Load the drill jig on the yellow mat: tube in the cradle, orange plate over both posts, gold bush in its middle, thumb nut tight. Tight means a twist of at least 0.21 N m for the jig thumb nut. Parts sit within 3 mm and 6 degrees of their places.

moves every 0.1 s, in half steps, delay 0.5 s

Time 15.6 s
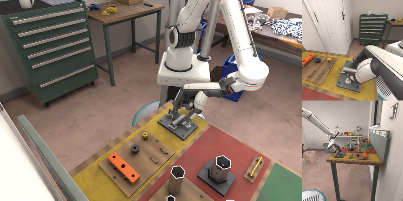C540 R536633376456580459431500572004t522550677i522585678m509563589r485561580l469559572e563523460

hold
R500500503t500505499i501495499
Rt501500500i500501500
Rt500499500
R498494501t500498500i499501500
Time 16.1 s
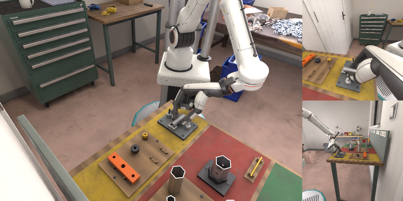C540 R536633376457580459431500572004t522549677i522585678m509563589r485561580l469559572e563523460

R498480501t500497500i500501500
R500464500t500496500i500502499
R495448496t500495500i500503500m500500503r500499502l500499502
R489438491m500496506r500499505l500499505
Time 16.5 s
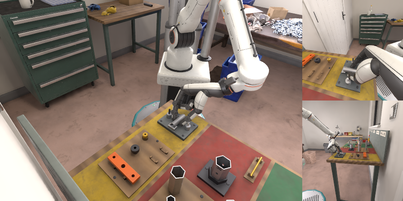C540 R536633376457580459431500572004t522549676i522586678m509563589r485561580l469559572e563523460

R481446484m500498510r500498505l500498504
R476466480m500499506r500498509l501498507
R479482481m500500504r500499506l501499505
R485488486m499502506r500501505
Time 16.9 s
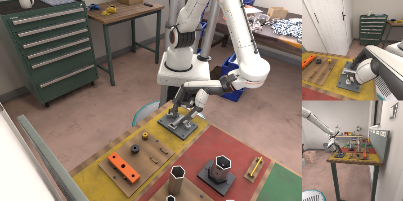C540 R536629376457580459431500572008t522546676i522588678m509563589r485561580l469559572e562522461

Rr500500503l501500502
R496498501m499502505r500499504l501500502
Rm500500503r500498503
Rl500499502
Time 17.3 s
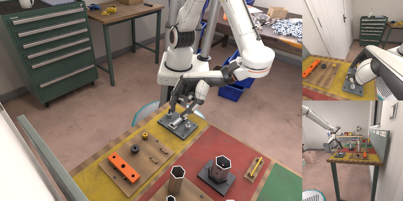C540 R533618372457581459431500572012t522543676i522591678m509561597r486559586l469557578e560521464

hold
Rt499493502i500508502m500500507
Rt499476504i499527504m499503528
Rt500461502i507542502m497532559l501500500
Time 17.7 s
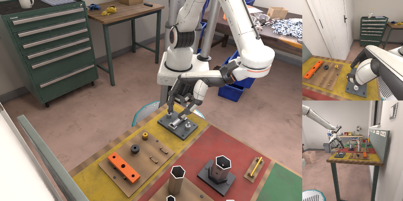C540 R531617370457580459431500572013t522543676i522591678m509562603r486558592l469556582e559521463

Rt500451497i508541498m496575564
Rt501463495i508532495m501574542
Rt500479496i507517496m503554514
Rm503524500
hold
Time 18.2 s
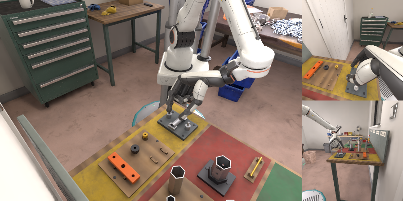C540 R531617370457580459431500572025t521535679i522601681m509561614r486557594l469555584e559521463

R498498501t500503501i500497501m501499499
R492498496503494500500t500504501m501500500
R485500489506486501500t500509503i500498501m500497501r500500499
R478500483509478499500t500504501i500499500m500497500r500501500
